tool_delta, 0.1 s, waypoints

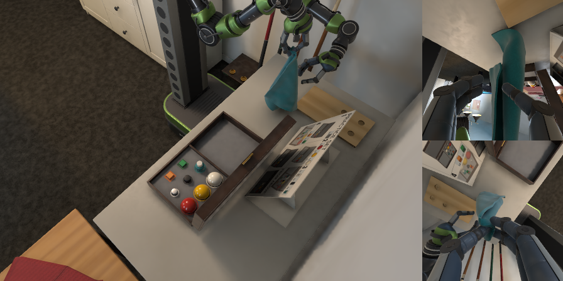R 268 758 816, 0 100 0, -99 0 12, 0, tips 0 -12 144, 12 4 147, -12 3 147. L 363 947 861, -77 63 -13, 17 0 -99, 32, tips 0 25 146, 12 -24 147, -12 -24 147. Base. Camera 1120, -2 86 50, 100 3 0

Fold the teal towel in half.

R499500500t500519491i500484491m500484492 L501514512500501500499t500500500i500500500m500500500 B500501500
